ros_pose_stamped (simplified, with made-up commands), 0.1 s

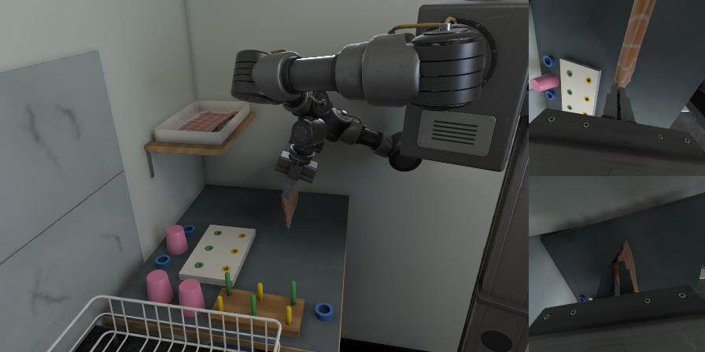R 530 -190 990, 29 7 -95, -91 -29 -30, 9. L 465 17 989, 29 8 -95, -91 -29 -30, 2. Base. Camera -3 888 1531, 48 -76 -44, -86 -52 -3
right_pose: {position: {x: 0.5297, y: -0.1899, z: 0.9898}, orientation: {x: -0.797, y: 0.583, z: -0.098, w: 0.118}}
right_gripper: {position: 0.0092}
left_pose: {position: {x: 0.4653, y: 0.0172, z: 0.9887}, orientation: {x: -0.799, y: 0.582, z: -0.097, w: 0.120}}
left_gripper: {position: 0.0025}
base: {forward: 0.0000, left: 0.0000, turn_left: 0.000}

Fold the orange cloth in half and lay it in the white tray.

right_pose: {position: {x: 0.5384, y: -0.1712, z: 1.0301}, orientation: {x: -0.788, y: 0.578, z: -0.130, w: 0.166}}
right_gripper: {position: 0.0048}
left_pose: {position: {x: 0.4729, y: 0.0369, z: 1.0290}, orientation: {x: -0.790, y: 0.576, z: -0.129, w: 0.167}}
left_gripper: {position: 0.0000}
base: {forward: 0.0001, left: 0.0000, turn_left: 0.000}
